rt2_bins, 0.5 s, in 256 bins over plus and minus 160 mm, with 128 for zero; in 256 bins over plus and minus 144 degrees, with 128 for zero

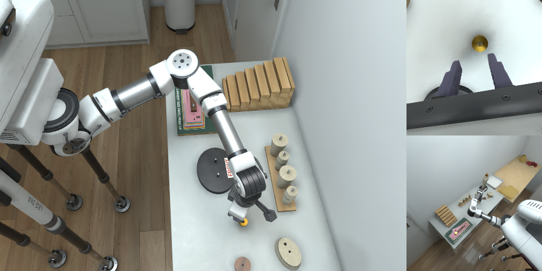R 734 -103 48, 0 0 -100, -42 -91 0, 44. Base. Camera 639 -430 1010, -4 52 -85, 100 8 1

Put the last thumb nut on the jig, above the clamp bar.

0 133 113 123 128 128 131 153 128 128 128
